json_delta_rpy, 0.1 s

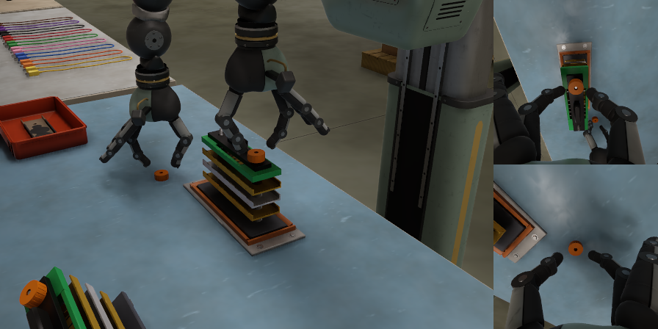R 496 -114 41, 1 1 -100, 81 -59 0, 39, tips 0 -30 145, 23 101 131, 0 27 146, -23 102 129. L 427 129 154, 1 0 -100, 99 -15 1, 32, tips 0 26 145, 23 -102 129, 0 -24 147, -23 -102 129. Base. Camera 813 776 488, -44 -78 -45, -87 50 -1

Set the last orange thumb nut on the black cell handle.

{"left": {"position": {"x": -0.4, "y": -0.2, "z": -3.8}, "rotation": {"roll": 0.1, "pitch": -0.1, "yaw": 12.6}}}
